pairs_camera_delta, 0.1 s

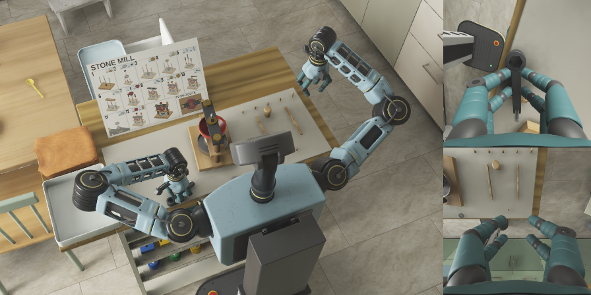R 309 -206 1758, 0 55 83, 92 -32 22, 34, tips 18 -25 131, 19 25 131, -19 24 131, -19 -25 131. L -155 166 1830, -1 55 83, -67 -62 40, 10, tips 18 11 131, 19 -15 131, -19 -14 131, -19 13 131. Base. Camera 1649, 1 -55 -83

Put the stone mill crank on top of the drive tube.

R: position x=+0 y=+0 z=+0 grip=-1 thumb thumb_x=+0 thumb_y=-1 thumb_z=-1 index index_x=+0 index_y=+0 index_z=+0 middle middle_x=+0 middle_y=-1 middle_z=+0 ring ring_x=+0 ring_y=+0 ring_z=+0 | L: position x=+0 y=-2 z=-3 grip=-10 thumb thumb_x=+0 thumb_y=-16 thumb_z=-8 index index_x=+0 index_y=+24 index_z=-12 middle middle_x=+0 middle_y=+24 middle_z=-12 ring ring_x=+0 ring_y=-22 ring_z=-12 | base forward=+0 left=+0 turn_left=+0.0
